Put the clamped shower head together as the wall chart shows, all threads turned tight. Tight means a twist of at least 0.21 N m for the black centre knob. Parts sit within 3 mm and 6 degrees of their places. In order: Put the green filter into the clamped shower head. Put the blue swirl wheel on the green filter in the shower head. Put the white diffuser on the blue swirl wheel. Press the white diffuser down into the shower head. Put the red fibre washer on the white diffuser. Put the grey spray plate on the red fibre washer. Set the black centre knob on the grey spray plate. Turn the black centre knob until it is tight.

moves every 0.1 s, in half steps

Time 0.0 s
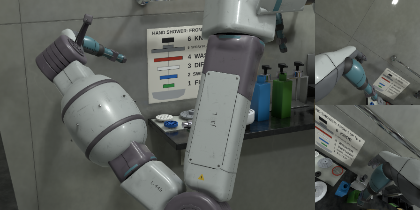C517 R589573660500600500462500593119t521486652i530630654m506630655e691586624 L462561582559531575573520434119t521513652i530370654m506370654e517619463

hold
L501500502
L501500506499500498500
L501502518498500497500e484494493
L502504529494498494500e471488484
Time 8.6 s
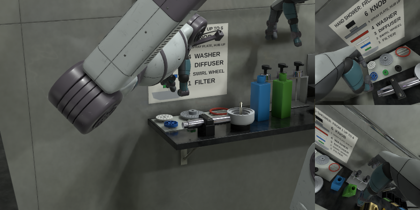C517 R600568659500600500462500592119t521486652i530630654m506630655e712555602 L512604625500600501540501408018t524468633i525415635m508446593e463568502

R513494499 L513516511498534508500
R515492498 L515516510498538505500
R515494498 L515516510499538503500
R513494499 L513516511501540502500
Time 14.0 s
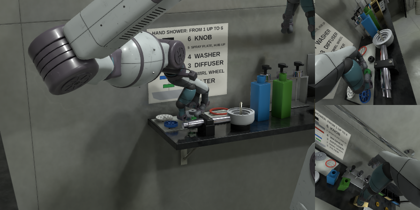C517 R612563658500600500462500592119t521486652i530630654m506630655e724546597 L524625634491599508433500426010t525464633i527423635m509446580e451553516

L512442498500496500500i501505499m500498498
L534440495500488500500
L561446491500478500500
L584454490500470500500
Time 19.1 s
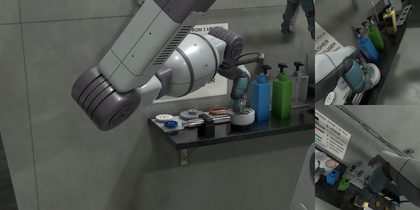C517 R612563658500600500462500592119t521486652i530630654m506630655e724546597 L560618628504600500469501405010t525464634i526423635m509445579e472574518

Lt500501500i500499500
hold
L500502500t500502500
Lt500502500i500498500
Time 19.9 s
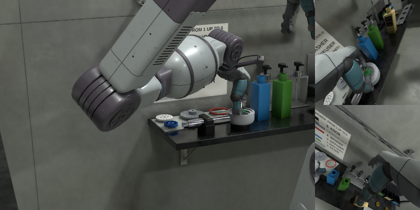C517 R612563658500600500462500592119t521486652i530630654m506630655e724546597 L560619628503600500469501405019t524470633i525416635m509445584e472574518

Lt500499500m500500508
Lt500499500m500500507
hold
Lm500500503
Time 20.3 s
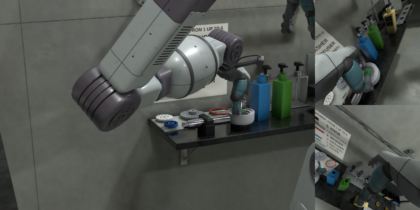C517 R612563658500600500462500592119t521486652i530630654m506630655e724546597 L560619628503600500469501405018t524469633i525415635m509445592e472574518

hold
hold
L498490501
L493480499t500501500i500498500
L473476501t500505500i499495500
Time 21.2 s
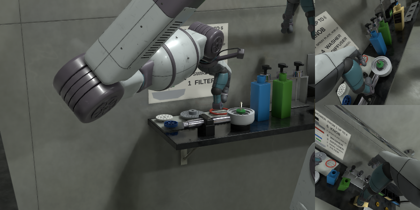C517 R611563658500600500462500592119t521486652i530630654m506630655e724546597 L543614628503600501472501404029t524476633i524408635m509446593e464567514

L397492500499494503500
L396492498499494503500e449452466
L397492500499494503500e452450467
L399496499499494503500e457454469
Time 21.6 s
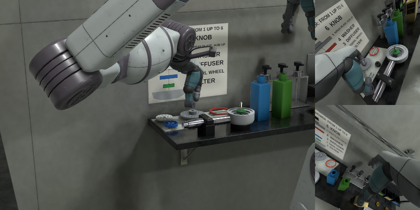C517 R612563658500600500462500592119t521486652i530630654m506630655e724546597 L522612628501600500476501403029t524476633i524408635m509446593e454558507

L407500501500494500500e467460470
L427514500500496500500
L450524500501496502500
L472534499
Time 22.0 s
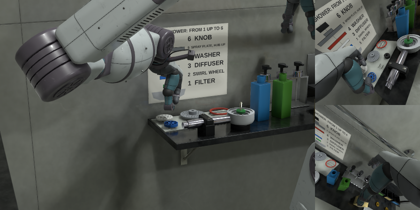C517 R611563658500600500462500592119t521486652i530630654m506630655e724546597 L509615628500600500479501402029t524476633i524408635m509446593e449552502

L484536500
L493530499
L497524499
L500512500
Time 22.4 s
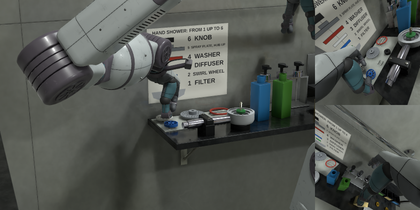C517 R612563658500600500462500592119t521486652i530630654m506630655e724546597 L507621629500600501479501402029t524476633i524408635m509446593e450554501

hold
hold
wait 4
L501510502498500501500
L501520502
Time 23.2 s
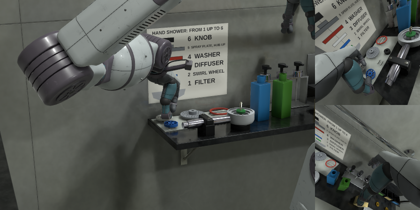C517 R612563658500600500462500592119t521486652i530630654m506630655e724546597 L507622629500600500479500402029t524476633i524408635m509446593e450554501

L503528501
L501528502499500498500
L501526502
L501520502
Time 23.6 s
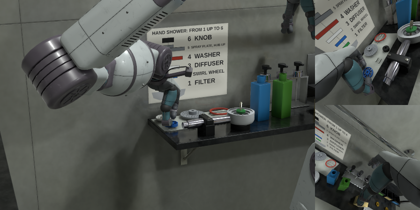C517 R612563658500600500462500592119t521486652i530630654m506630655e724546597 L507627629500600499479499402029t524476633i524408635m509446593e452556502

hold
hold
hold
Lt500497500i500503500
Lt500494500i501506500
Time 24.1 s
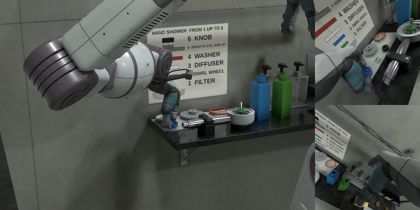C517 R612563658500600500462500592119t521486652i530630654m506630655e724546597 L508628629500600499479500402028t524475633i524408635m509446593e452557502

Lt500491500i501509500
Lt500491500i500504500
Lt500500499i500501499m500500499
Lt501498498i501503498m500500496
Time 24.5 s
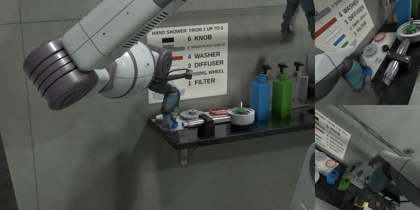C517 R612563658500600500462500592119t521486652i530630654m506630655e724546597 L508628629500600499479500402020t524469634i525413636m509446593e452557502

Li501505498
L500502500t501497499m500500496
Lt500496499i501505499m500500496
Lm500500496
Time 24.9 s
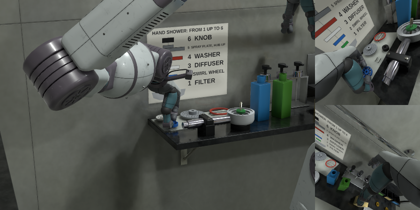C517 R612563658500600500462500592119t521486652i530630654m506630655e724546597 L507628629500600499479500402021t525470633i525414635m509445587e452557502

Lm500500496
L500500500m500500496
L500492500
L500480500i500504499m500500496
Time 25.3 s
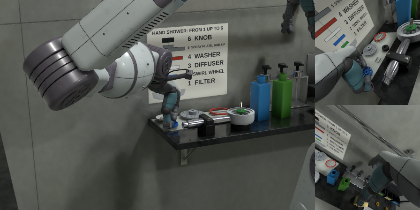C517 R612563658500600500462500592119t521486652i530630654m506630655e724546597 L508628629500600499479499402021t525470633i526414635m509445582e452557502

L503464501t499498499i500503499m500499498
L512456500m500500501
L541454500m500500503
L572460499
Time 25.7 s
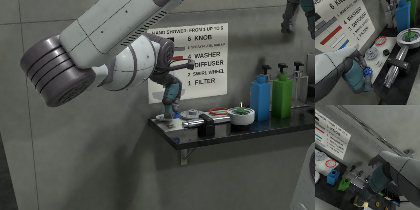C517 R611562658500600500462500592119t521486652i530630654m506630655e724546597 L510620629500600500479500402021t524470633i525414635m509445582e451555502

L594462500500498500500m500500502e526530534
L598462500e530534538
L600462499500496500500e537536541
L598462498t500497499m500500499
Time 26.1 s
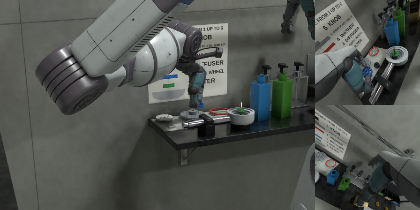C517 R612563658500600500462500592119t521486652i530630654m506630655e724547598 L527613628500600500480500402021t524470633i525414635m509445584e458562509

L593464499i501504498m500500498
L589468499498498501500t500496499i501505498m500500497
L580472499m500500497
L566476500m500499497
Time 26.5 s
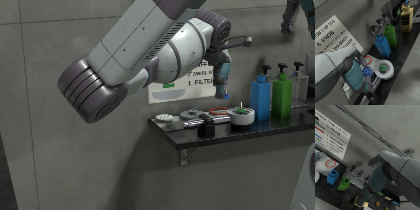C517 R612563658500600500462500592119t521486652i530630654m506630655e724546598 L548606628500600499483499402021t524470633i525414635m509445581e467569518

L546486500
L531496499500498500500
L516504500
L506510499
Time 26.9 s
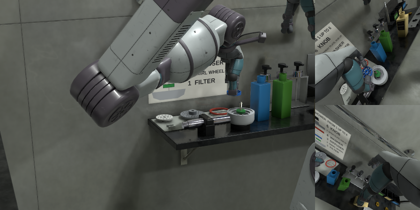C517 R612563658500600500462500592119t521486652i530630654m506630655e724546598 L555604627500600499484499401021t524470633i525414635m509444579e471572521

L498512501
L500512500
L500508500
hold
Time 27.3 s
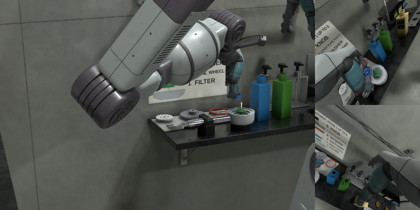C517 R612563658500600500462500592119t521486652i530630654m506630655e724546597 L555606628500600499484499401021t524470633i525414635m509444579e472573520

hold
hold
L511502499
L522502499
L529502498
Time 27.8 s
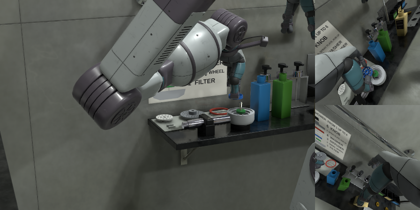C517 R611563658500600500462500592119t521486652i530630654m506630655e724546597 L557607627500600499484499401021t524470633i525414635m509444579e473574521

L524502498
L515508498
L506514499
L500516500e496498497
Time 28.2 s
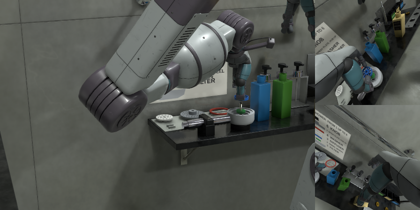C517 R612563658500600500462500592119t521486652i530630654m506630655e724546598 L560608627500600499484499401021t524470633i525414635m509444579e476576521

L500514500
L498510501
L500510500
hold
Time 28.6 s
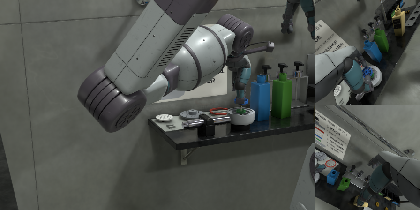C517 R612563658500600500462500592119t521486652i530630654m506630655e724546597 L560611627500600499484499401021t524470633i525414635m509444579e475575521

hold
hold
L500512500
L500524500
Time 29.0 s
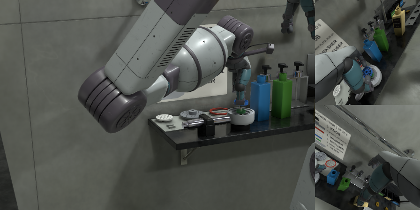C517 R612563658500600500462500592119t521486652i530630654m506630655e724546597 L560612627500600499484499401021t524470633i525414635m509444579e475576521

L500528500
L501522502t500497499i500504499
L500514500t500499500i500501500
Lt500501500i500499500
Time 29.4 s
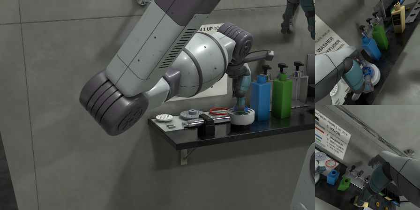C517 R612563658500600500462500592119t521486652i530630654m506630655e724546597 L560616627500600499484499401021t524470633i525414635m509444579e476577519

hold
Lt500502500i500498500
Lt500504500i499496500m500501505
Lt500505500i499495500m500500507
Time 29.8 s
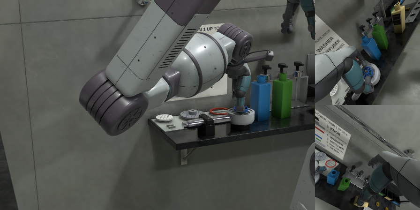C517 R612563658500600500462500592119t521486652i530630654m506630655e724546597 L560616627500600499484499401025t524473633i525411635m509445582e476577519

Lm500500507
Lm500500507
Lm500501506
Lm500501505
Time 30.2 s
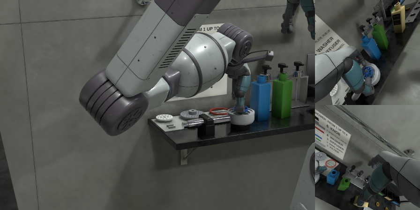C517 R612563658500600500462500592119t521486652i530630654m506630655e724546597 L560616627500600499484499401029t524476633i524408635m509445590e476577519

hold
Lm500500502
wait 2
L500490500
L495480503501502502500t499502503i499498503
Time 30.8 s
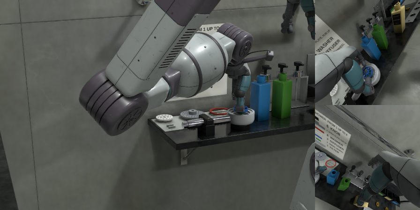C517 R612563658500600500462500592119t521486652i530630654m506630655e724546597 L560616627500600499484499401029t524476633i524408635m509446593e476576519

L474478510502506503500i499497503
L447486516503512505500
L421496523505516509500t500501501
L406502529504518511500
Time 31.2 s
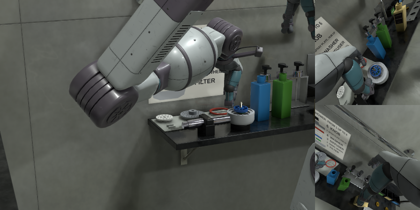C517 R612563658500600500462500592119t521486652i530630654m506630655e724546597 L551613630496600502476501403033t523478636i524405638m509446593e469571519

L400506530504520511500e437442494
L398504531504522511500
L398504531504522511500
L398506531506520510500
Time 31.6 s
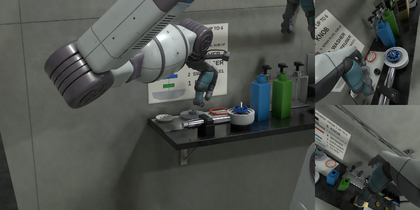C517 R612563658500600500462500592119t521486652i530630654m506630655e724546597 L531614637488599506462501407033t524478636i524405638m509446593e458560519

L400506530506520510500
L402506529504520511500
L413504528503518510500
L424508524504514507500
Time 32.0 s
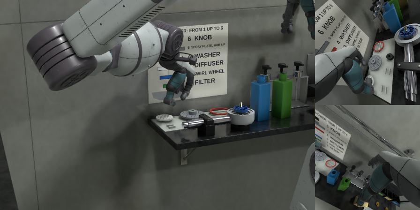C517 R611563658500600500462500592119t521486652i530630654m506630655e724546597 L511615643482598511450500413033t524478636i524405638m509446593e450550518

L447516516503510505500
L466522510502508503500
L487522505
L494520501
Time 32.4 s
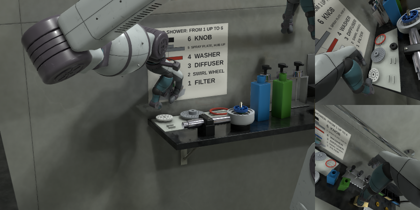C517 R612563658500600500462500592119t521486652i530630654m506630655e724546597 L503618646480597514445500416033t524478636i524405638m509446593e448548518

L500512500
hold
L500500500
hold
hold
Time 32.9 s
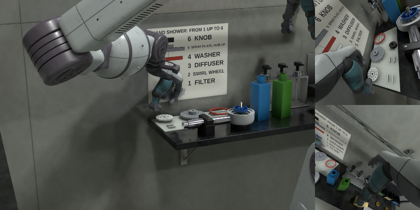C517 R612563658500600500462500592119t521486652i530630654m506630655e724546597 L503620646480597514445501416033t524478636i524405638m509446593e449548517

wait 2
L500510500
L500522500499500503500
L501530497
L502530499
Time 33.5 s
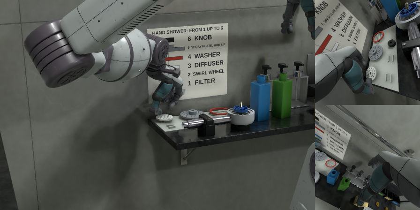C517 R612563658500600500462500592119t521486652i530630654m506630655e724546597 L503623646479597513445500416033t524478636i524405638m509446593e450550518

L500526500500498500500e503506501
L500522500t501498497i501502497
L498514501t500498499i500502500
L498512501t500495499i500504499m500500497
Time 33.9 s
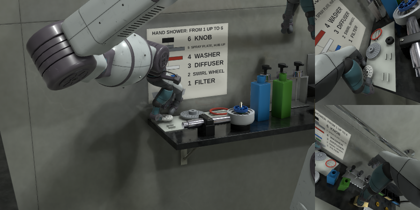C517 R612563658500600500462500592119t521486652i530630654m506630655e724547598 L503628646479597513446499416031t524477635i524407637m509446593e450551518

Lt500500501i500501500m500500499
Lt500498500i500503498m500500499
Lt500498500m500500498
Lm500500496
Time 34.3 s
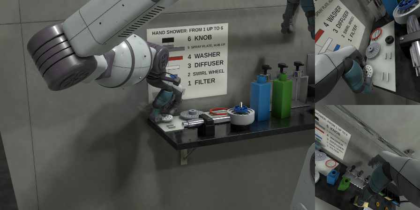C517 R612563658500600500462500592119t521486652i530630654m506630655e724547598 L502629646479597513446499416029t524476635i524409636m509446591e451551518

hold
Lt501497499m500500496
hold
hold
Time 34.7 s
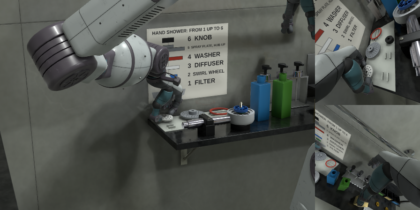C517 R612563658500600500462500592119t521486652i530630654m506630655e724547598 L502629646479597513446499416028t524475635i524409636m509445586e451551518

L500500500m500500499
L500498500
L500496500
L500494500
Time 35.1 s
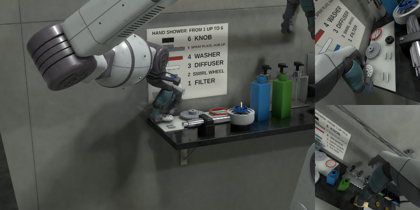C517 R612563658500600500462500592119t521486652i530630654m506630655e724547598 L502628646479597513446500416027t524475635i524409636m509445585e450551518

L502490499t500497498i500503499
L508482498t501495497i501505498m500500499
L526476493500496500500i501506498m500500498
L547476485500490500500t501494498i501507498m500500497
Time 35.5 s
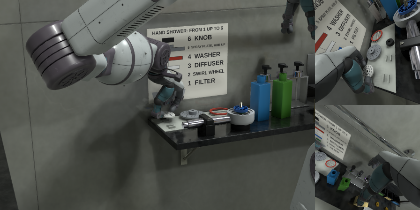C517 R611563658500600500462500592119t521486652i530630654m506630655e724546598 L503626646479597513446500416027t524474634i525409636m509445585e450551518

L574472477500486500500t500493498m500500497
L590468473500484500500m500499497
L600464470500482500500m500499497
L603464470501480502500
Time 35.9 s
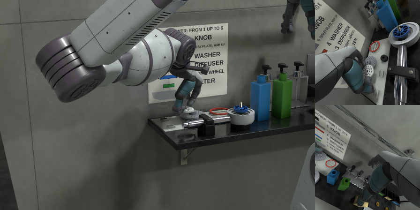C517 R612563658500600500462500592119t521486652i530630654m506630655e724547598 L521619640478597511456500410027t525474633i524409636m509445581e456559517

L604464469501480502500
L604466469500480500500
L602464469500482500500e558546530
L598466471500482500500e561544535
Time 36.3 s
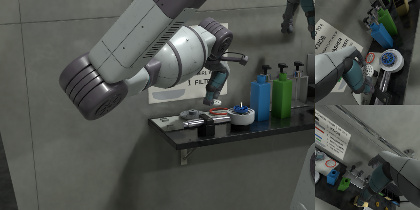C517 R612563658500600500462500592119t521486652i530630654m506630655e724547598 L541612633477597508469500405027t525474633i524409636m509444580e467569521

L588468474499484503500e562540534
L579474477498486501500e560538530
L561480482500488500500
L545492486500492500500
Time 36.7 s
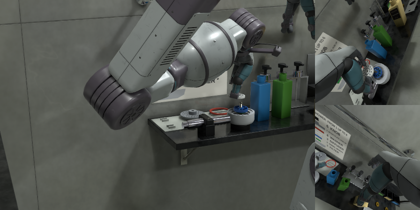C517 R612562658500600500462500592119t521486652i530630654m506630655e724546597 L556606629476597506478500403027t525474633i524409636m509444580e479576526

L524502494
L510512497
L500516500
L500514500
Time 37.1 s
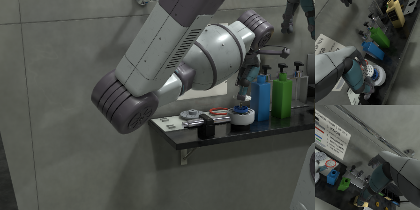C517 R611563658500600500462500592119t521486652i530630654m506630655e724546597 L560608627476597505480500402027t525474633i524409636m509444580e482578526

hold
hold
hold
L497500499501500497500
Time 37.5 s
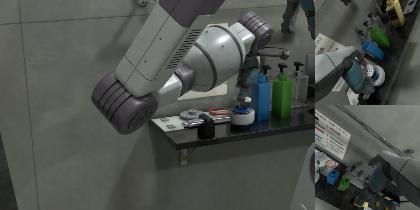C517 R612563658500600500462500592119t521486652i530630654m506630655e724546597 L560609627476597505480500402027t525474633i524409636m509444580e482578526

L497500499502500495500
L496500497503498489500
L496498497505498488500
L495498498504500491500
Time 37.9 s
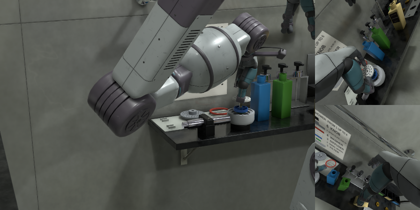C517 R612563658500600500462500592119t521486652i530630654m506630655e724546597 L560609627482598507481504402027t525474633i524409636m509444580e480578522

L497500499502502492500
L499504498
L500508500
L500510500
